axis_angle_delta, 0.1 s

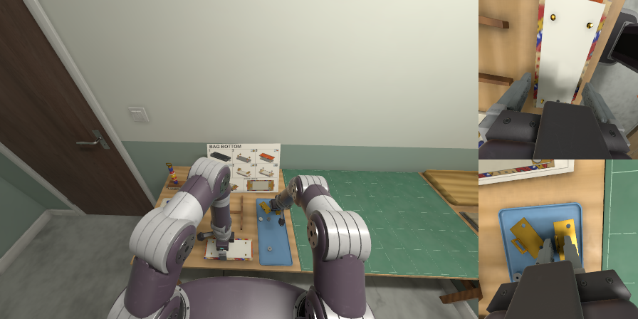R 546 -184 24, 34 4 -94, 12 -99 0, 22. L 328 79 54, 0 0 -100, -100 0 0, 94. Base. Camera 27 2 886, 72 2 -69, 3 -100 0

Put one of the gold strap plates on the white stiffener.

right position: 0.0 0.1 0.0; rotation: -0.05 -1.00 0.05 0.2
left position: 0.0 0.0 4.6
base: 0.0 0.0 0.0
